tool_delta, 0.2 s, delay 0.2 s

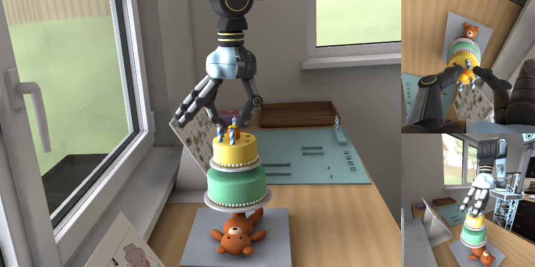R 49 290 969, -6 100 -2, -99 -6 -10, 20, tips 0 -23 176, 30 121 160, 0 20 178, -30 125 157. Camera 1398, -3 31 95, 100 9 0

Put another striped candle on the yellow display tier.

R460470460500500502499t500500500i500503497m500501500r500499500
